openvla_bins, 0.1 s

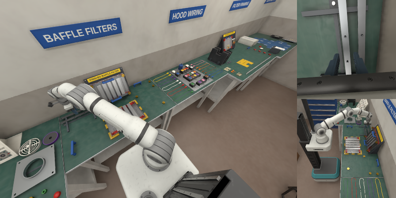R -602 101 821, 0 65 76, -56 -63 54, 33. Base. Camera 769, 0 -64 -77

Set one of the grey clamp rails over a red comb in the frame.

129 133 134 128 128 128 75 128 128 128
